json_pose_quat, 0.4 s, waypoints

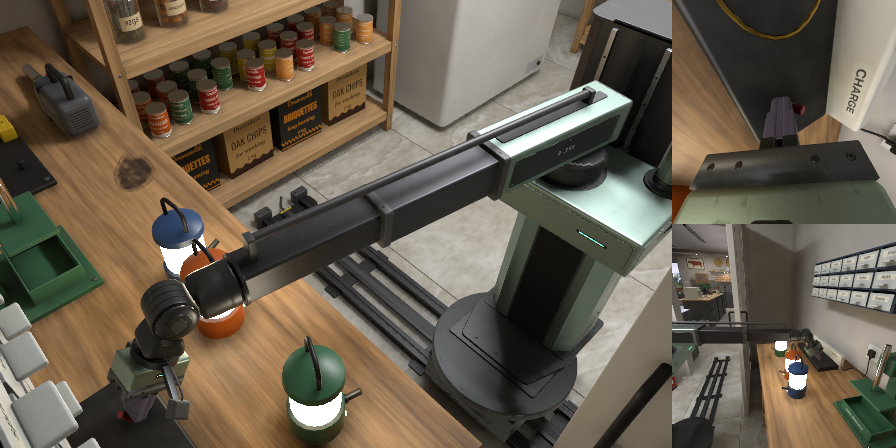R 969 -141 954, 54 1 -84, 84 2 54, 0. Camera 1003 357 1751, -46 -52 -72, -75 67 -1
{"arm": {"position": [0.969, -0.141, 0.954], "rotation": [0.195, 0.672, 0.685, 0.199], "gripper": 0.000}}

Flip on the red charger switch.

{"arm": {"position": [0.970, -0.141, 0.981], "rotation": [0.196, 0.672, 0.685, 0.200]}}
